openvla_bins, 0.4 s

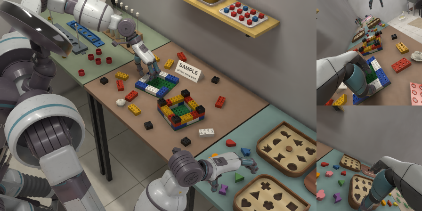R 251 244 1340, 36 59 73, 86 -50 -2, 119, tips 21 -14 152, 30 130 154, 6 130 155. L -58 -152 1962, 5 74 67, -80 -38 47, 43, tips 22 -26 153, 30 -89 154, 6 -89 154. Base. Camera 1281, -1 -73 -68

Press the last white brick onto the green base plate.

128 128 128 128 128 128 255 128 128 128 128 128 128 128 128 128 173 158 77 132 152 152 89 128 128 128 128 128 128 128 128 128 128 128 128
